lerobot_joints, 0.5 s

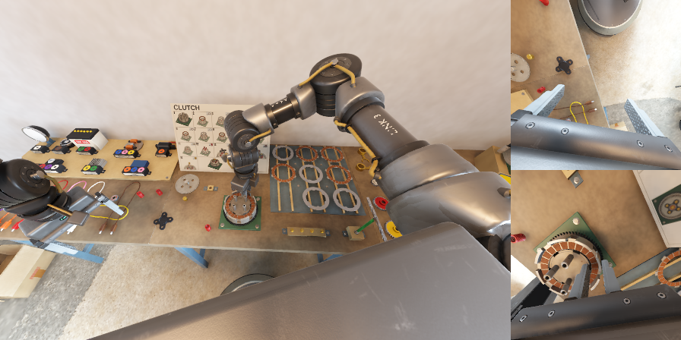R joints 95 9 -113 105 -67 -1 -45, 461 -77 81, 0 0 -100, 76 -65 0, 23. L joints 122 52 -127 135 -70 7 -150, 388 343 192, 0 0 -100, -68 74 1, 110. Torso joints 755. Base. Head -15 51. Camera 124 -21 640, 60 -16 -78, -26 -96 0
{"right_j1.pos": 95.1, "right_j2.pos": 9.2, "right_j3.pos": -112.9, "right_j4.pos": 104.9, "right_j5.pos": -67.3, "right_j6.pos": -0.9, "right_j7.pos": -44.9, "right_grip.pos": 21, "left_j1.pos": 122.4, "left_j2.pos": 52.2, "left_j3.pos": -126.8, "left_j4.pos": 134.7, "left_j5.pos": -69.6, "left_j6.pos": 6.9, "left_j7.pos": -150.1, "left_grip.pos": 100, "t1.pos": 754.5, "forward.pos": 0.0, "left.pos": 0.0, "turn_left.pos": 0.0, "pan.pos": -15.3, "tilt.pos": 51.5}

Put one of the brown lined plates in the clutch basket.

{"right_j1.pos": 95.6, "right_j2.pos": 8.9, "right_j3.pos": -112.5, "right_j4.pos": 105.5, "right_j5.pos": -67.7, "right_j6.pos": -0.6, "right_j7.pos": -44.0, "right_grip.pos": 17, "left_j1.pos": 122.5, "left_j2.pos": 52.5, "left_j3.pos": -126.8, "left_j4.pos": 135.0, "left_j5.pos": -69.7, "left_j6.pos": 6.8, "left_j7.pos": -150.1, "left_grip.pos": 100, "t1.pos": 754.5, "forward.pos": -0.1, "left.pos": 0.0, "turn_left.pos": 0.0, "pan.pos": -15.3, "tilt.pos": 51.5}
